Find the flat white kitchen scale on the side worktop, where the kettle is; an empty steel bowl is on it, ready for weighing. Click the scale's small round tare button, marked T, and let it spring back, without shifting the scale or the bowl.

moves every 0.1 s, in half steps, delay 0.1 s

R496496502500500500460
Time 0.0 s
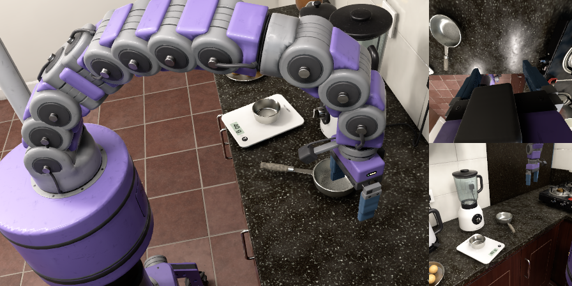C544 R544677384501600500529500404094e491590399

R492496514500500500460
R481496531500500500460
R472496554500500500460
R464498571500500500460
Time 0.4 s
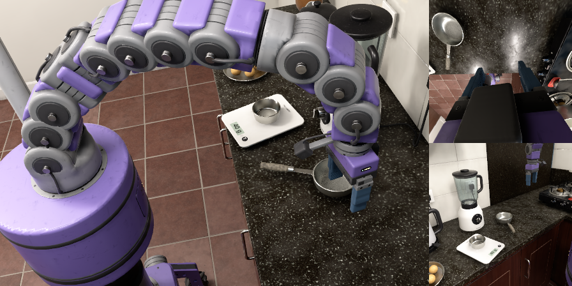C544 R542677389501600500529500404071e490589400

R455500586500500500460
R452500594500500500460
R449502597502500501460
R451504598502500501461
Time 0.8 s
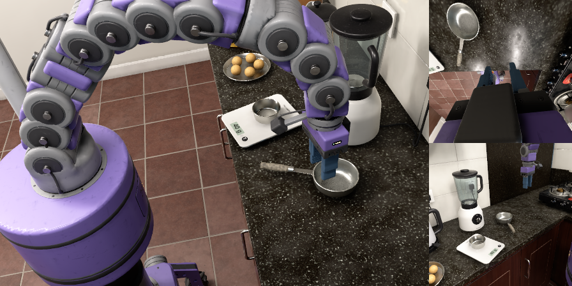C544 R533679407501600499529499404035e484582409

R448508599
R451510598
R449512597
R451514598
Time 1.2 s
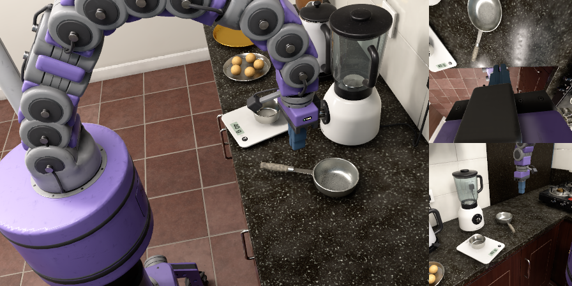C544 R523681428501600499529499404000e479578422

R450520600
R451522598
R450524595
R452528594
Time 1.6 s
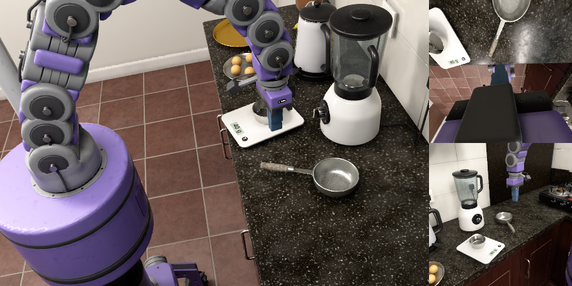C544 R512686449501600500529499404000e475578437

R453532592
R454538591
R454544588
R455552586
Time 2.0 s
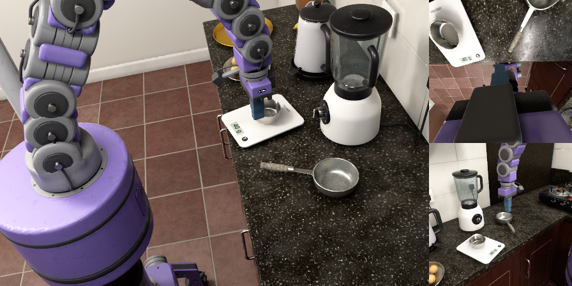C544 R503694468501600500529499404000e471581454

R460560580500500500500
R465568573
R469572561
R476572545
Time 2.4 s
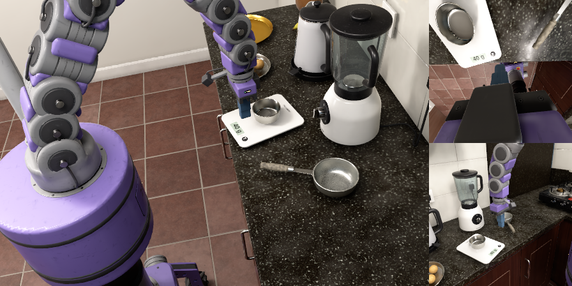C544 R494708485500600499529499404000e469591471

R484562528
R491552516
R497540508
R499528502
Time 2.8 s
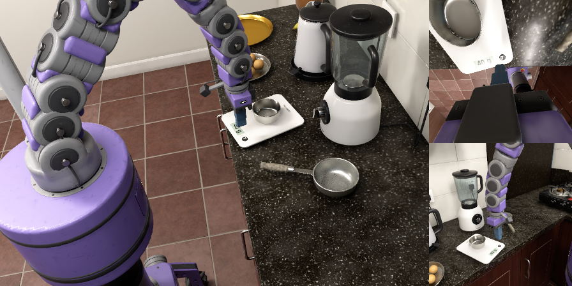C544 R491721491500600499529499404000e471602480

R498512499
hold
R500498497
hold
hold
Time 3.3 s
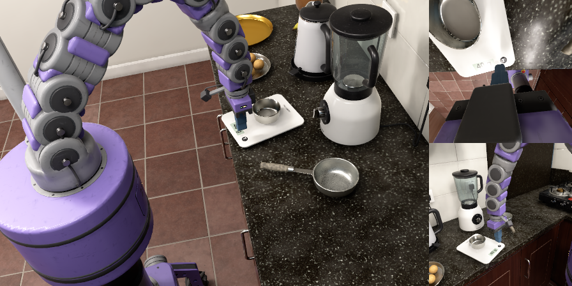C544 R492724491500600500529500404000e472606481

hold
hold
R498494496
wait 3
R500498497
R500502497
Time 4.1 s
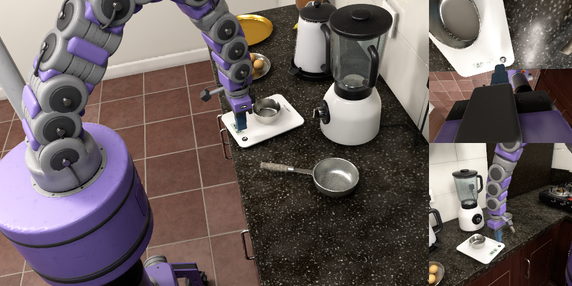C544 R491724491500600500529500404000e472606480

R499506494
R500508493
R500508493502500501500
R501508496
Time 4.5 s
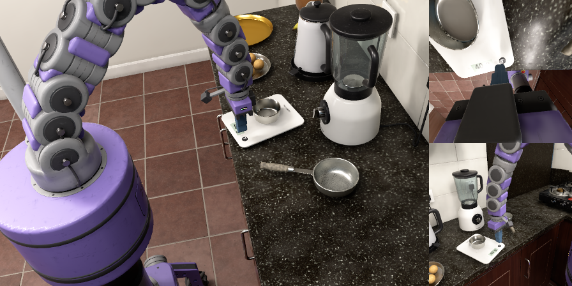C544 R492726490500600500529500404000e473607480

R501508496
R499508494
R500508493
R501508496
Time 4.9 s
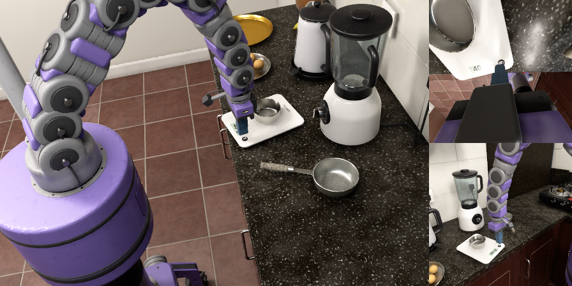C544 R492728490500600500529500404000e474609479

R500508497
R498508499
R500508497
R500508497
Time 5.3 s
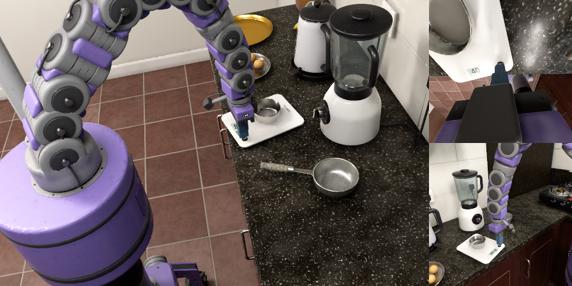C544 R492730489500600500529500404000e475611479

R498506499
R498504499
R498502499
R498502496
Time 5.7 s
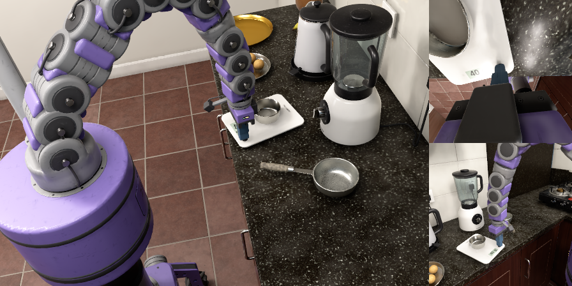C544 R492733489500600500529500404000e476613480

R498502496
R500504497
R498504499
R498502499
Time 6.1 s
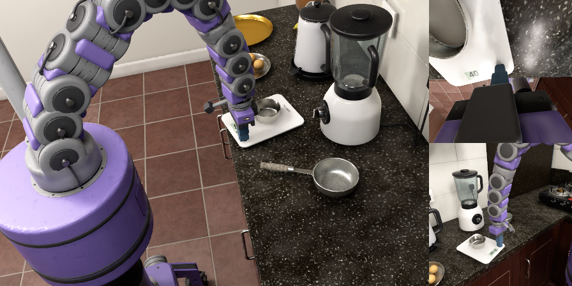C544 R492734489500600500529500404000e476614480

R498502499
R498504499
R498498499
hold
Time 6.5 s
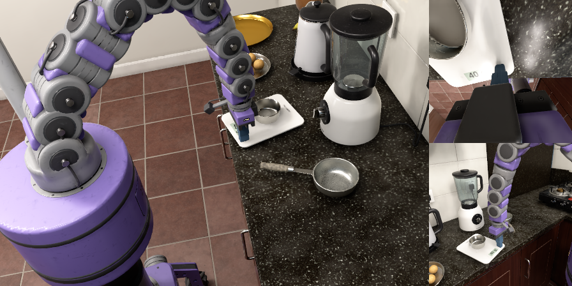C544 R492734489500600500529500404000e477614480

hold
hold
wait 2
R498486499
R498472499
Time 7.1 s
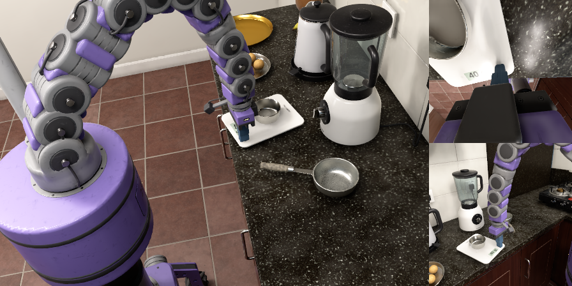C544 R492734489500600500529500404000e476614480

R500462497
R500462497
R500474497
hold
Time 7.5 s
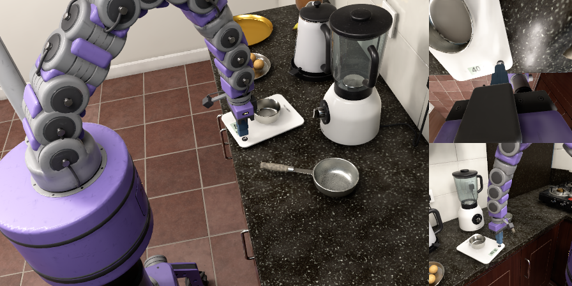C544 R492728489500600500529500404000e474609479

hold
hold
R498476499500500500540
R497450498500500500540
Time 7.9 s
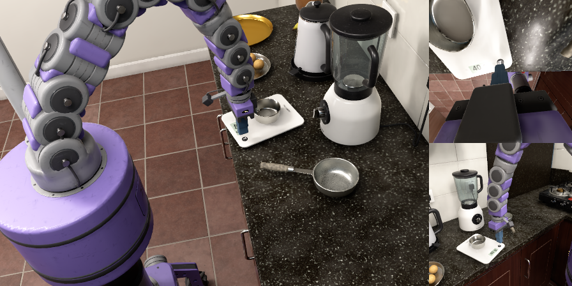C544 R492727489500600500529500404000e474608479

R492428497500500500540
R488416493500500500540
R480414490499500502540
R474414491499500502540
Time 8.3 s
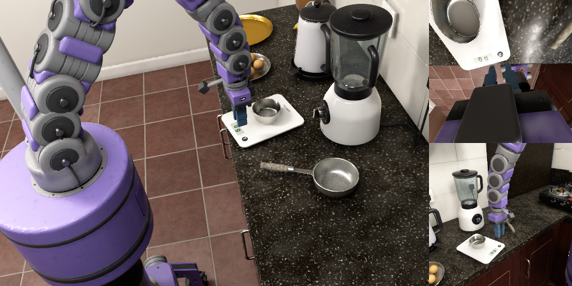C544 R491713489500600500529500404027e469596476

R468428489499500502540
R470440487499500502540
R476456489499500502540
R482468491
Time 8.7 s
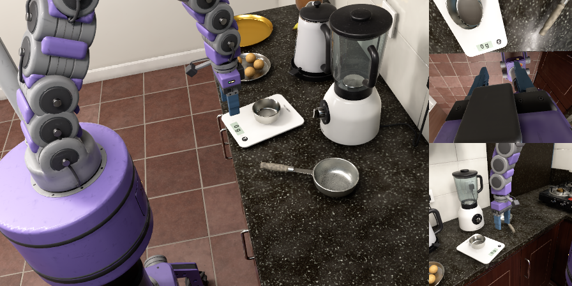C544 R485698487500600500529500404063e460583472

R489482494
hold
hold
hold
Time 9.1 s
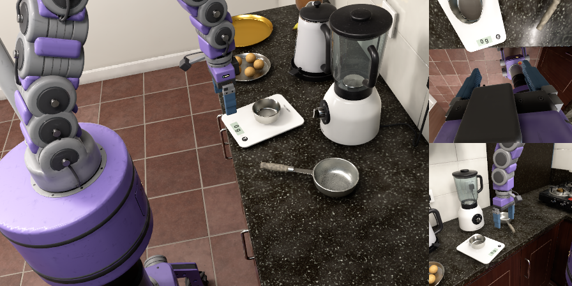C544 R483694486500600500529500404094e457580471

hold
hold
hold
hold
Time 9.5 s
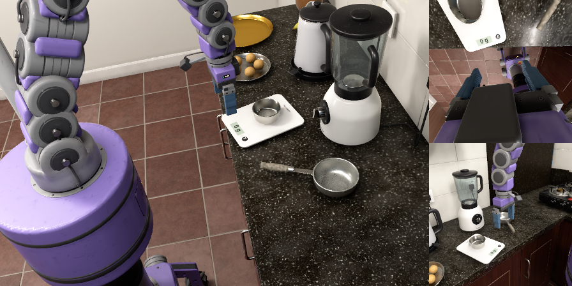C544 R483694486500600500529500404094e457580471

hold
hold
hold
hold
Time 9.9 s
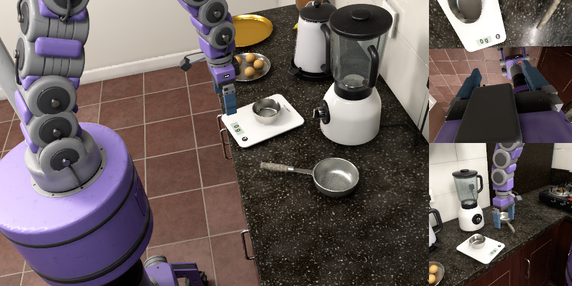C544 R483694486500600500529500404094e457580471

done
